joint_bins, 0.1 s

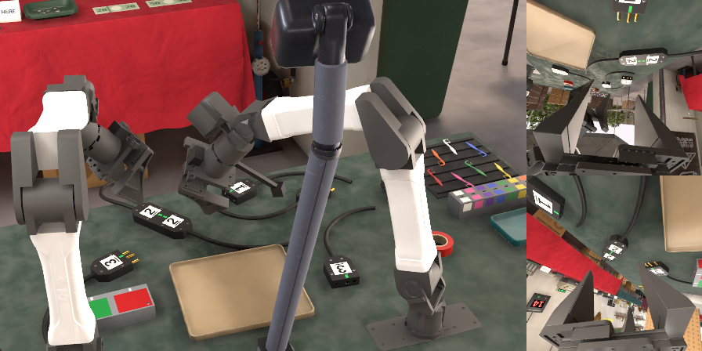R joints 45 14 97 31 95 -33, 409 -5 919, 50 38 -78, -86 32 -39, 75. L joints 12 5 93 59 53 -56, 399 155 968, 18 -65 -74, 97 25 2, 75. Camera -820 284 1767, 80 -26 -54, -31 -95 0

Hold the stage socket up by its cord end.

124 142 113 130 124 150 255 130 140 110 140 130 116 255
